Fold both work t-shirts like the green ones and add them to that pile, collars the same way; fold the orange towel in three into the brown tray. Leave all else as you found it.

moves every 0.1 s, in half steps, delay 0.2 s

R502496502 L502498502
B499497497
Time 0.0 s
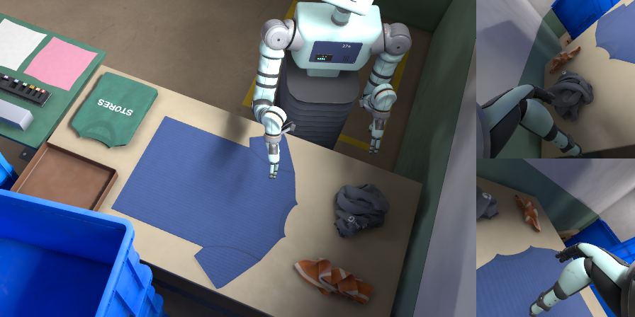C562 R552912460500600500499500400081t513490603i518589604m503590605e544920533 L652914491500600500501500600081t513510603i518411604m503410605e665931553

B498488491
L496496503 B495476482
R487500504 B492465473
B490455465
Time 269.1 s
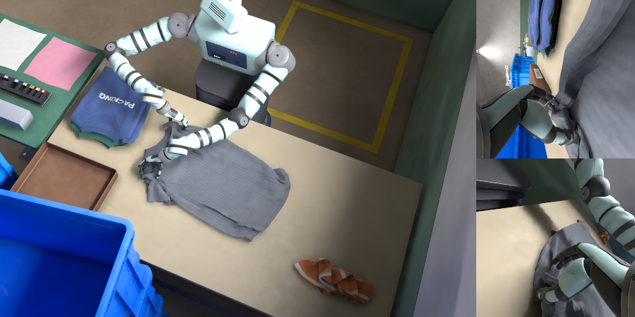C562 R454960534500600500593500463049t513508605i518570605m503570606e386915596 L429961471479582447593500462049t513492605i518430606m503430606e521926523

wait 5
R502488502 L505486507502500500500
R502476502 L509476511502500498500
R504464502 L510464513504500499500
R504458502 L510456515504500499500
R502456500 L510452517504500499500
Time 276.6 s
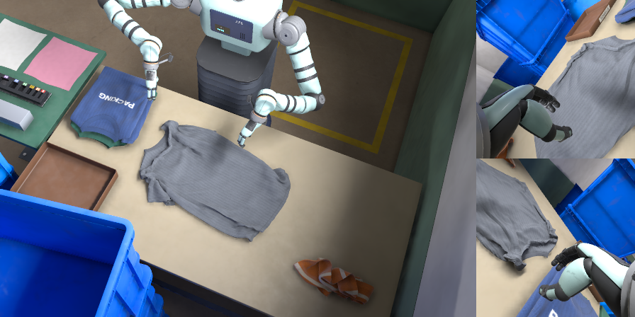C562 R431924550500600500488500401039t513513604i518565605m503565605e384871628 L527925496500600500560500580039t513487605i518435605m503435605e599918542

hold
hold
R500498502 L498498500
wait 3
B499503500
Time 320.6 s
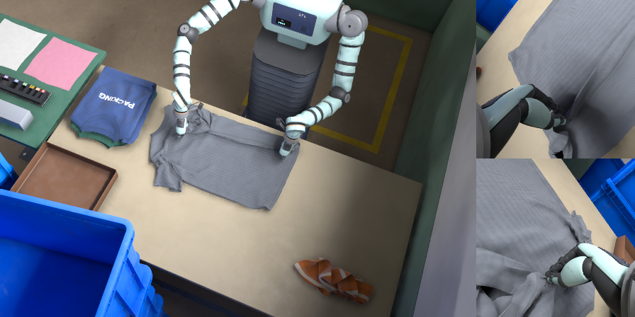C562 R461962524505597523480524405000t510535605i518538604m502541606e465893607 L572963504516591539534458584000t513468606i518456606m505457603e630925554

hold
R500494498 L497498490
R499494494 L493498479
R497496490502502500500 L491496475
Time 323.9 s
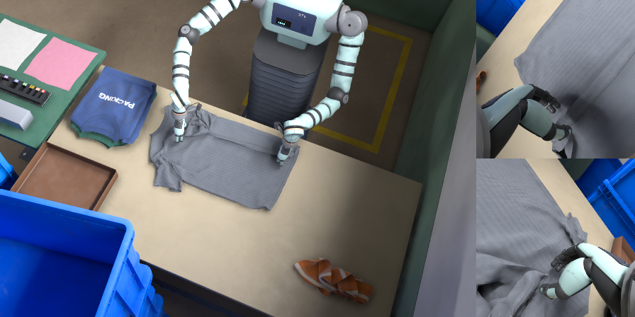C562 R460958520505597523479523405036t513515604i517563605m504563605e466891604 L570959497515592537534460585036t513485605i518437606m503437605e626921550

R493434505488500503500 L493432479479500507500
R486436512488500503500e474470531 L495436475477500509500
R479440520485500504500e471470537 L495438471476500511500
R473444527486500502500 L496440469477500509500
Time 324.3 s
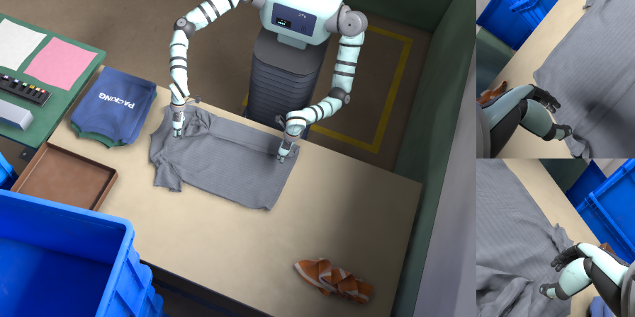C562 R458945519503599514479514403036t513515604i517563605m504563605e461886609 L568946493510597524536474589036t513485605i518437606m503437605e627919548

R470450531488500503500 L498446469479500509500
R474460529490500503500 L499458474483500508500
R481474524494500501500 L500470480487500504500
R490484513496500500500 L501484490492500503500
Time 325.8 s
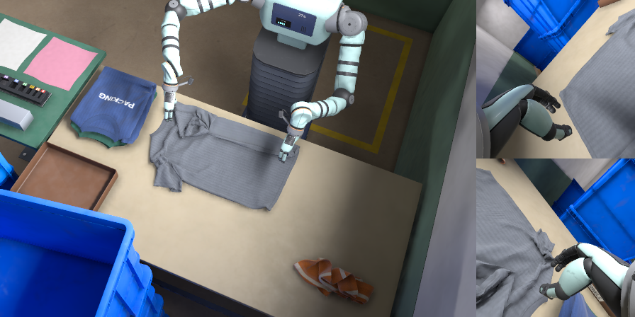C562 R451930528500600500479500402036t513515604i517563605m504563605e453878624 L566930482500600500538500593036t513485605i518437606m503437605e630915544

R553494541 L518494498
R559494546 L520494498
R563494548 L520494498
R565494548 L520494498
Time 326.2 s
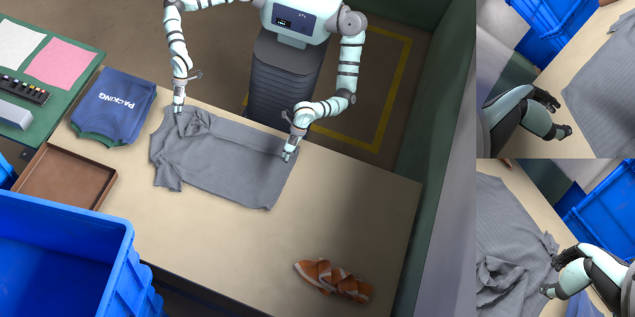C562 R461929536500600499479500402036t513515604i517563605m504563605e451876630 L569929482500600500538500593036t513485605i518437606m503437605e632916544

R563494548502498500500 L520494498e517494496
R563494548 L520494498
R563494548 L522494499
R562494550 L520494500
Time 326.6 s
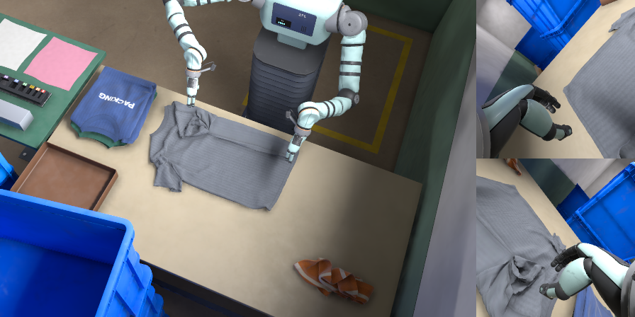C562 R474928546500600500479500402036t513515604i517563605m504563605e449874636 L573928481500600500538500593036t513485605i518437606m503437605e635915544

R562494550 L520494498
R561494548 L520494498
R555496541 L518494500
R546496536500500500500 L514494500
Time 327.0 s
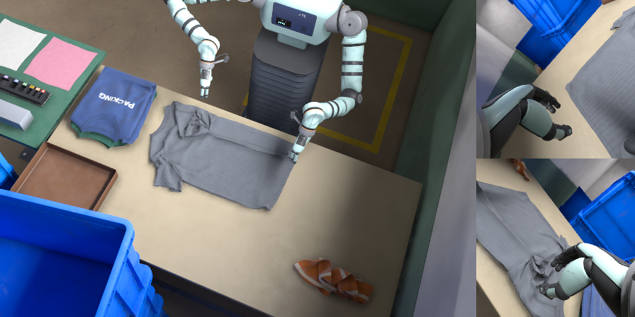C562 R487928557500600500479500402036t513515604i517563605m504563605e449873640 L578928480500600500538500593036t513485605i518437606m503437605e638915544

R537496529 L512496499
R528496520 L510496499
R515496510
hold
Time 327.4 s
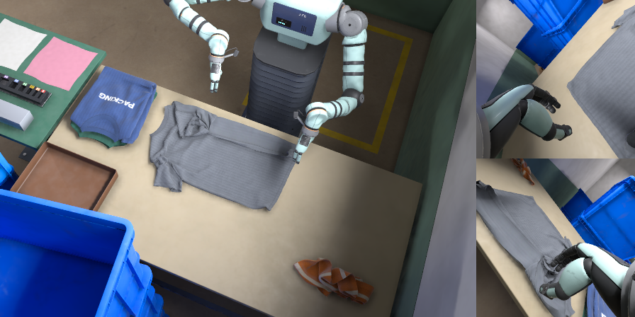C562 R496927564500600500479500402036t513515604i517563605m504563605e449875640 L580927480500600500538500593036t513485605i518437606m503437605e640915544

hold
hold
B508497500
B521492500
B534486500
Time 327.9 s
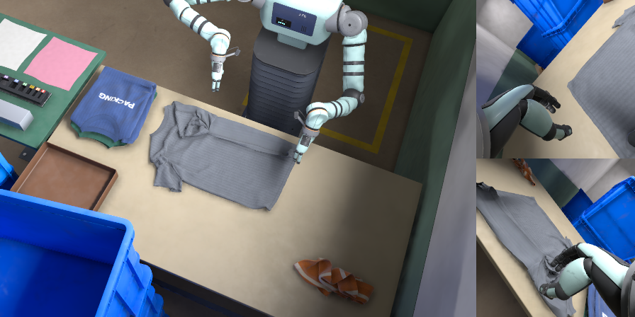C562 R497927565500600500479500402036t513515604i517563605m504563605e449875640 L581927480500600500538500593036t513485605i518437606m503437605e641915544

B545482500
B551480499
B550480499
B545482500
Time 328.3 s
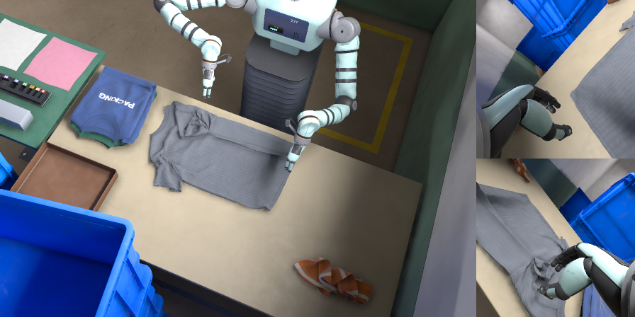C562 R483927549500600500479500402036t513515604i517563605m504563605e435875625 L566927465500600500538500593036t513485605i518437606m503437605e626915529

L509492511500500502500 B536486500
R512490514 B523491500
hold
hold
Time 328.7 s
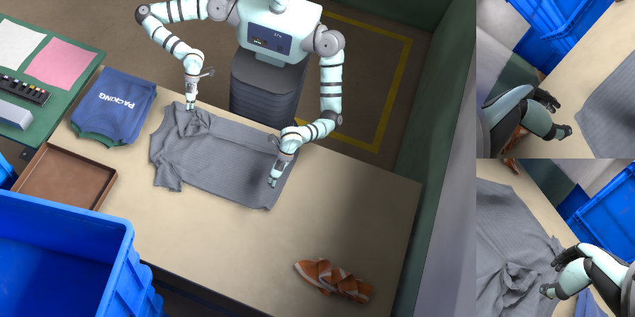C562 R471928537500600500479500402036t513515604i517563605m504563605e424875614 L554928452500600501538499593036t513485605i518437606m503437605e616916518

L507492507
hold
hold
hold
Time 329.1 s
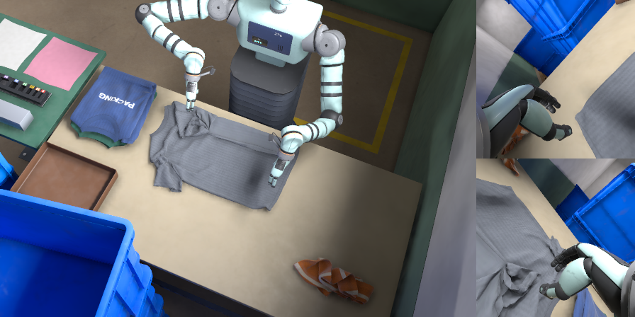C562 R472927538499600500479499402036t513515604i517563605m504563605e423875613 L555927453499600500538500593036t513485605i518437606m503437605e615916517

hold
hold
hold
hold
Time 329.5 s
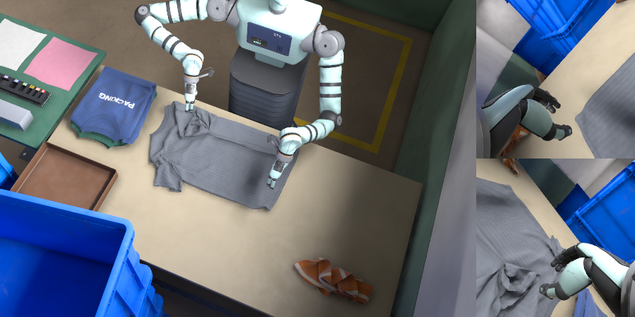C562 R471927537500600500479500402036t513515604i517563605m504563605e423875612 L554927452500600501538499593036t513485605i518437606m503437605e614915517

R502500500 L502500500
R500512500e500520498 L500512500e498512498
R500528500e498542498 L500530500e497534496
R500542500e497558496 L500544500e497550494
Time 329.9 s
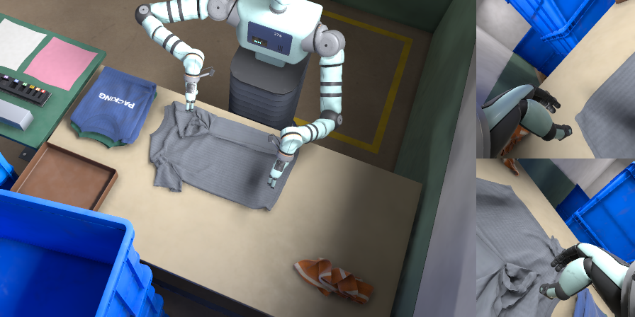C562 R471928537500600500479500402036t513515604i517563605m504563605e423875612 L554928452500600500538500593036t513485605i518437606m503437605e614915517

R500548500500500500500e497562496 L502548500500500500500e499554494
R502548502e497558496 L502546502e499552494
R502540502500500500500e497554496 L502542502e499550494
R504532502e504590502 L502530502e497546490
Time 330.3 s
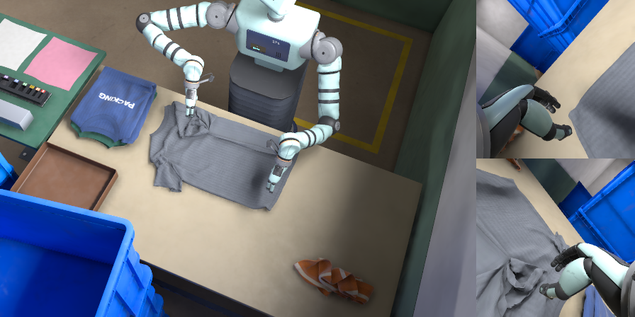C562 R471938537500600500479500402036t513515604i517563605m504563605e422886612 L554939452500600501538499593036t513485605i518437606m503437605e614925516

R504520502e523652511 L502516502e496542483
R501504504e533638514 L502500502
R498496504e523566509 L502494502
hold
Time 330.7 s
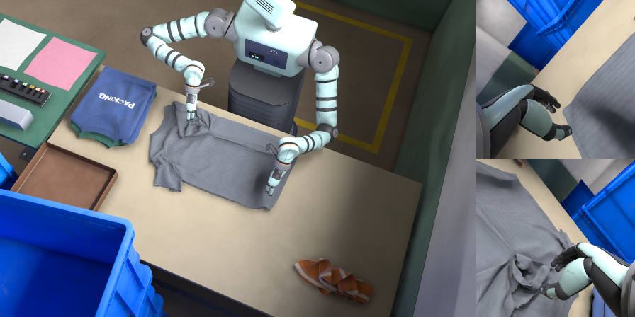C562 R471945537501600501480501402036t513515604i517563605m504563605e425914614 L554945452500600501538499593036t513485605i518437606m503437605e614937513

hold
hold
R502512500t500503500i500497500m500497500
R504526502t500506499m500498499
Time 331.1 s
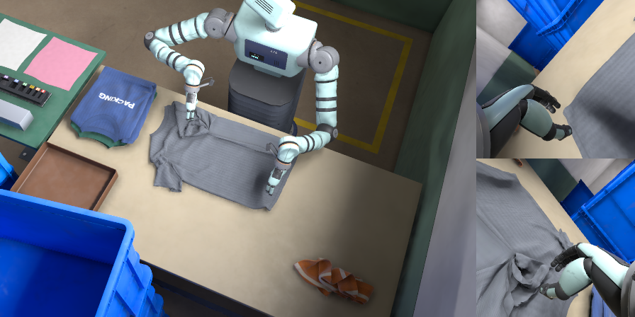C562 R471945538500600500479500402036t513515604i517563605m504563605e427916614 L554945453500600501538500593036t513485605i518437606m503437605e614936514

R505536507t500502500i500498500m500498500
R507542507498500502500t500505499i500497499m500498499
R507544507t500499500i501500500m500499500
R507544507
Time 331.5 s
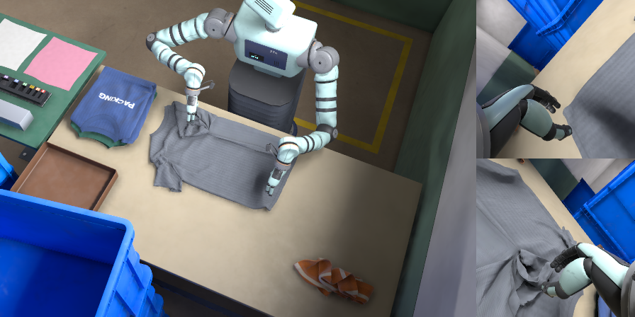C562 R472951538500600500479500402030t513519604i517561605m504561605e428920616 L554945452500600501538499593036t513485605i518437606m503437605e614936514

R507538505
R505528505i500501500
R504514502
hold
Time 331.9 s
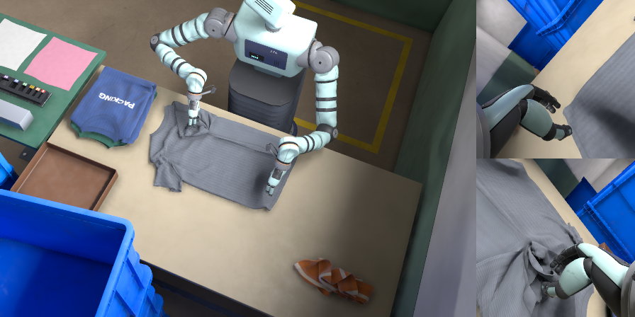C562 R473961539499600500479499402029t513519604i518560605m504560605e432927621 L554945452500600501538499593036t513485605i518437606m503437605e614936514

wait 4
R500498502
hold
hold
hold
Rt500504500i500496500m500496500
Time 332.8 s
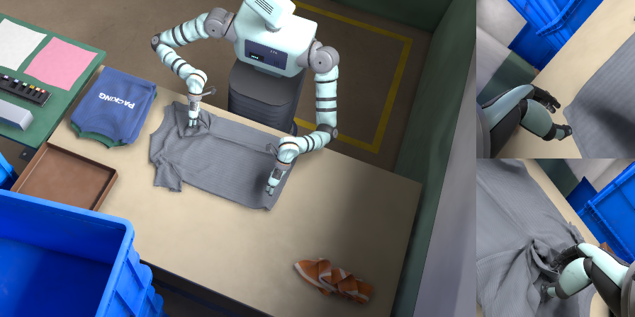C562 R473962539499600499479499402030t513518604i518561605m504560605e433927621 L554945452500600501538499593036t513485605i518437606m503437605e614936514

hold
Ri500496500m500496500
Rt500503500i500495500m500496500
Rt500503500m500496500
Ri500495500m500496500
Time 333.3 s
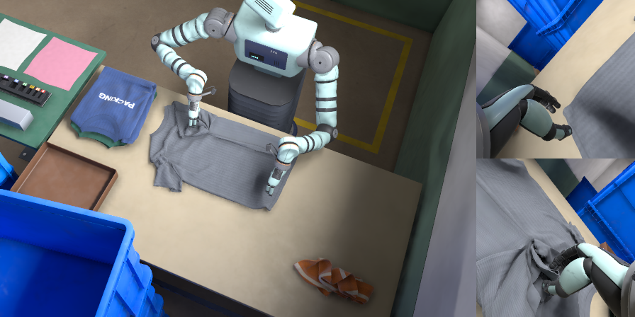C562 R473962539499600500479499402022t513522604i518557605m504556605e433927621 L554945452500600501538499593036t513485605i518437606m503437605e614936514

Rt500503500i500495500m500496500
Rt500503500i500495500m500496500
Rt500503500i500495500m500496500
Rt500503500i500495500m500496500
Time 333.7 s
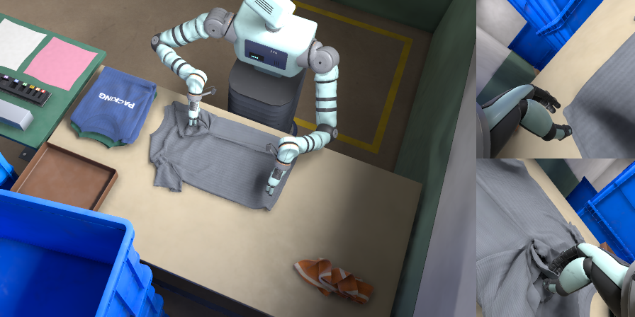C562 R473962539499600500479499402014t513525604i518551605m504551605e433927621 L554945452500600501538499593036t513485605i518437606m503437605e614936514

Rt500503500i500495500m500496500
Rt500503500i500495500m500496500
Rt500504500i500494499m500495500
Ri500494499m500495500
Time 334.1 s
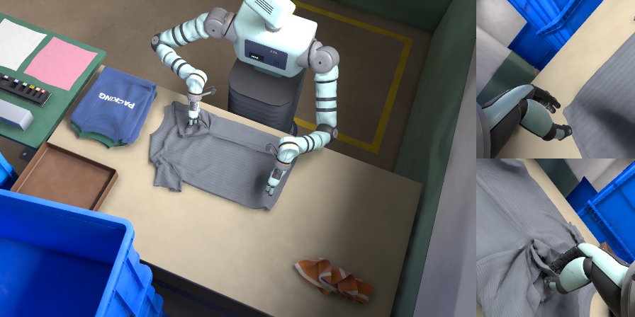C562 R473962539499600500479499402005t513528604i518545606m504547605e433927621 L554945452500600501538499593036t513485605i518437606m503437605e614936514

Rt499504500m500495500
Rt499504500i499496499m500495500
Rt500505500m500495500
Rt500507500
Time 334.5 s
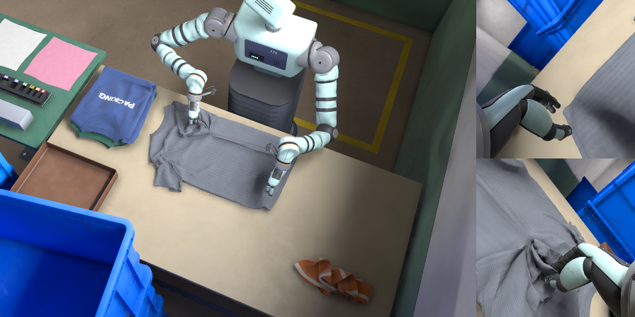C562 R473962539499600500479499402000t513530605i519541605m504542606e433927621 L554945452500600501538499593036t513485605i518437606m503437605e614936514

Rt501513496i499491496m500495497
Rt503524489i498484492m501491494
Rt504533483i496478488m501487492
Ri496479488m502488493
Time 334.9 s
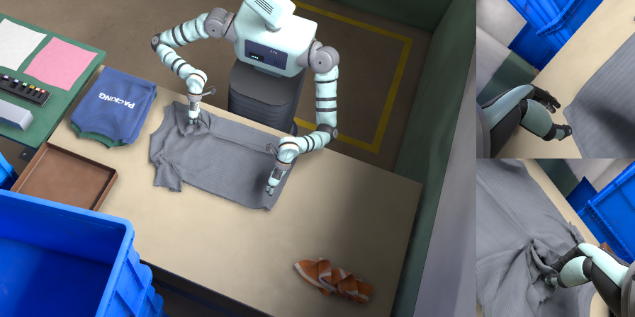C562 R473962539499600500479499402000t513531606i519541605m503540606e433927621 L554945452500600501538499593036t513485605i518437606m503437605e614936514

hold
hold
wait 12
R500488498
R499478494
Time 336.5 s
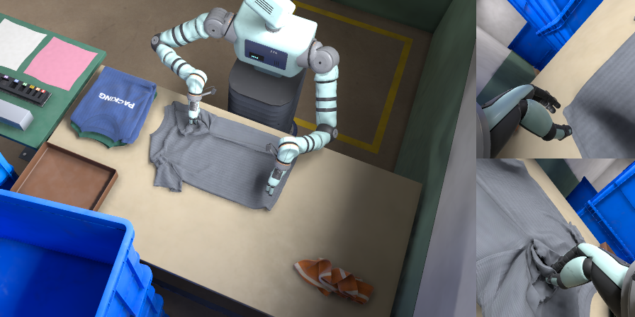C562 R473962539499600500479499402000t513532605i518540605m503539606e433927621 L554945452500600501538499593036t513485605i518437606m503437605e614936514

R497468490
R496462485
R493460479500502498500
R489464472502502498500
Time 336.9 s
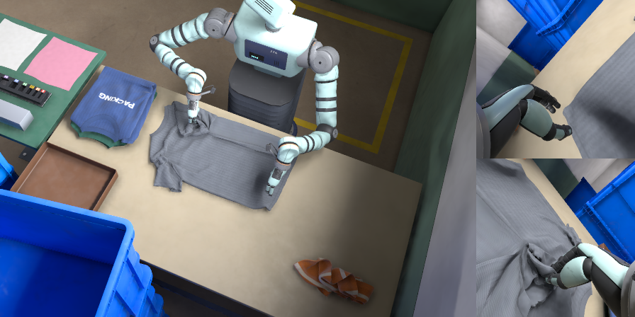C562 R472957537499600500479499402000t513532605i518540605m503539606e431925619 L554945452500600501538499593036t513485605i518437606m503437605e614936514

R488474468504500499500
R487482462508500499500
R483488456510500497500
R482492451512500497500
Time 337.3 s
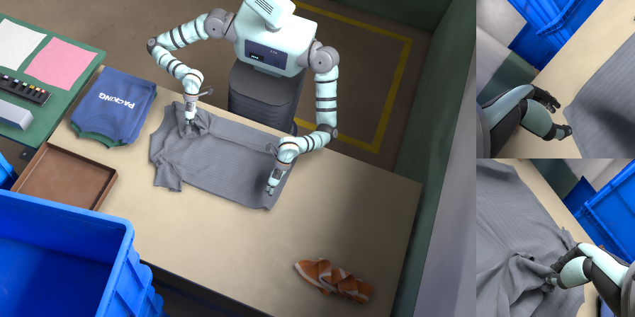C562 R470951530501600502479502402000t513532605i518540605m503539606e429922611 L554945452500600501538499593036t513485605i518437606m503437605e614936514

R482494453512500497500
R483496456512500497500
R483504458510500497500
R485512460510500497500
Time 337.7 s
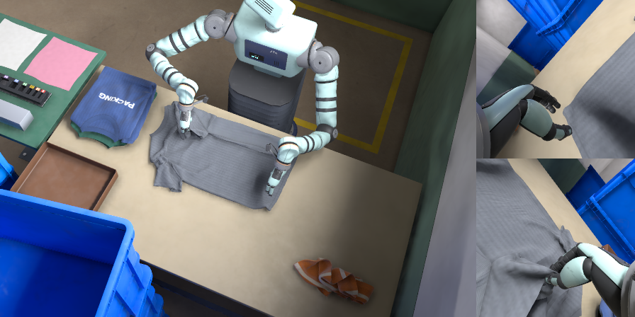C562 R465950520503599512479513403000t513532605i518540605m503539606e429919600 L554945452500600501538499593036t513485605i518437606m503437605e614936514

R486522464508500499500
R488530468508500499500
R489530472506500499500
R491528477506500499500
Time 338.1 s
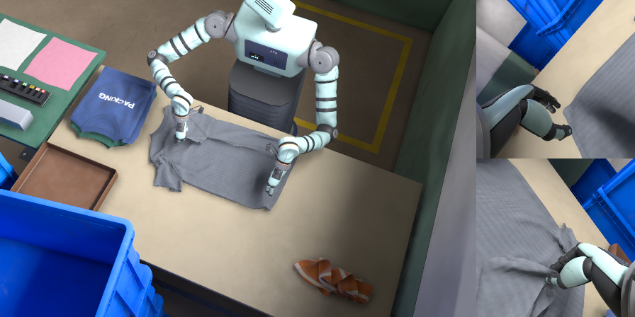C562 R462954511505598521479521405000t513532605i518540605m503539606e432919591 L554945452500600501538499593036t513485605i518437606m503437605e614936514

R494524485
R495518491502500500500
R499508496
hold
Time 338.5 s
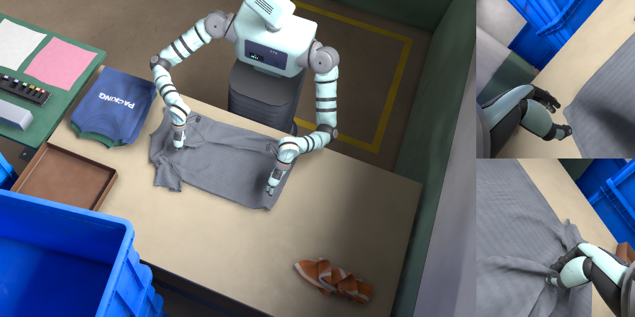C562 R460961506506597525480526406000t513532605i518540605m503539606e435922586 L554945452500600501538499593036t513485605i518437606m503437605e614936514

hold
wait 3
R503490504
R505482509502500500500
R504474513e496496498
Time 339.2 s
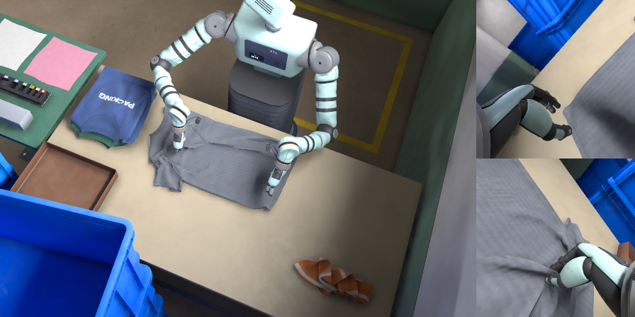C562 R460962506506597525479526406000t513532605i518540605m503539606e435922586 L554945452500600501538499593036t513485605i518437606m503437605e614936514

R506470515
R510466519502500500500
R509460523
R511456528504500499500
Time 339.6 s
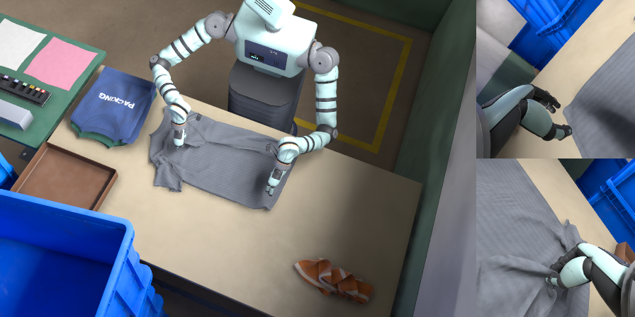C562 R461957508506596526479527406000t513532605i518540605m503539606e434921587 L554945452500600501538499593036t513485605i518437606m503437605e614937514

R512456530
R514458532504498499500
R516460534
R516464536506498499500
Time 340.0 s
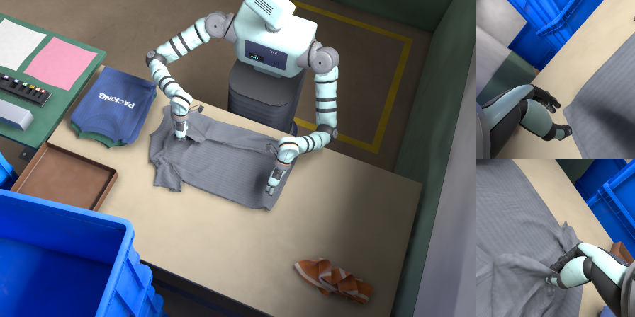C562 R463949514506596528479528406000t513532605i518540605m503539606e431915588 L554945452500600501538499593036t513485605i518437606m503437605e614937514

R517466538508498499500
R519468543508496499500
R519470545508494499500
R519472545508494499500e491476509
